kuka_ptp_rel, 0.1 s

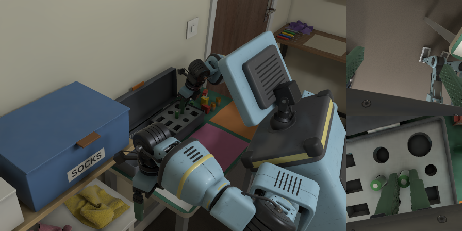R joints 136 38 -82 99 -98 96 -109, 594 -192 95, 30 -5 -95, -19 -98 0, 16. L joints 40 126 14 101 129 -98 18, 404 450 232, 0 0 -100, 0 -100 0, 110. Torso joints 242. Base. Camera 112 1002 966, 33 -74 -59, -90 -44 6

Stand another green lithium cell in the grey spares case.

R: PTP_REL {A1 -0.27, A2 0.06, A3 -0.11, A4 0.13, A5 -0.23, A6 -0.23, A7 0.07}
R: GRIP(9.8)
